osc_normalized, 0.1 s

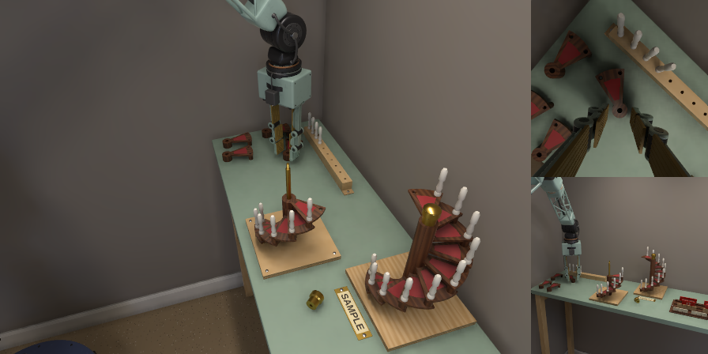R 955 227 40, -1 0 -100, 55 -83 0, 44. Base. Camera 696 -617 652, 17 76 -63, 96 -27 -7

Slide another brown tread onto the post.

[0.001, 0.000, -0.016, 0.000, 0.000, 0.000, 0.50, 0.000, 0.000, 0.000]
